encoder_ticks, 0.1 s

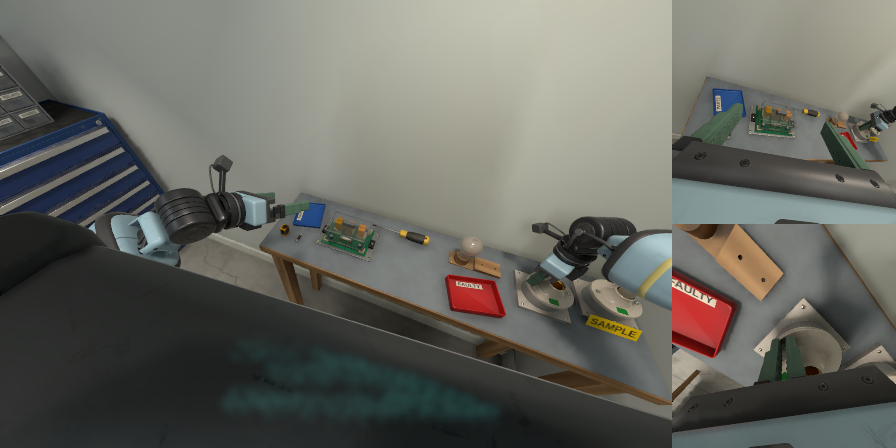R joints 77 46 -90 60 -95 71 -36, 527 -427 64, 0 0 -100, 77 -64 -1, 8. L joints 8 56 -8 140 38 -52 -136, 419 246 280, 80 -39 -44, -30 -91 27, 110. Torso joints 520. Base. Camera 83 23 641, 63 19 -75, 29 -96 0
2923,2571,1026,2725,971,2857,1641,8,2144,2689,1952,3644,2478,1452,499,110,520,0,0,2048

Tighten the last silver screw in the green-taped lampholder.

2918,2569,1037,2718,963,2865,1966,0,2143,2689,1952,3645,2477,1452,499,110,520,0,0,2048
